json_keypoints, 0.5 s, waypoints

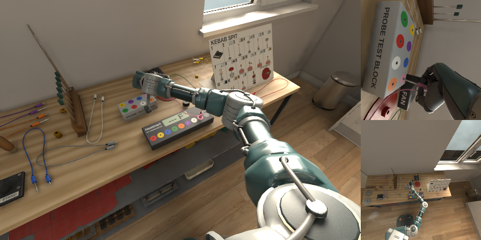R 773 -239 98, 56 -58 -59, 72 69 0, 0, tips 16 35 106, 19 56 108, 6 45 63, -10 43 56, -22 42 51. Base. Camera 122 -43 595, 56 -33 -76, -51 -86 0
{"arm": {"points": [706.1, -169.2, 168.6, 766.1, -246.0, 97.8, 780.7, -231.9, 97.8], "thumb": [16.3, 35.4, 105.6], "index": [19.2, 56.3, 107.7], "middle": [6.3, 45.1, 62.8], "ring": [-10.4, 42.7, 56.1], "little": [-21.9, 41.6, 51.3]}, "base": [0.0, 0.0, 0.000]}

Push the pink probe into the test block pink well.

{"arm": {"points": [703.7, -167.1, 161.7, 763.6, -243.9, 90.9, 778.3, -229.7, 90.9], "thumb": [19.2, 49.9, 97.8], "index": [21.8, 41.7, 99.4], "middle": [6.3, 44.8, 62.7], "ring": [-10.7, 43.0, 55.7], "little": [-21.3, 41.1, 51.7]}, "base": [0.0, -0.1, 0.000]}
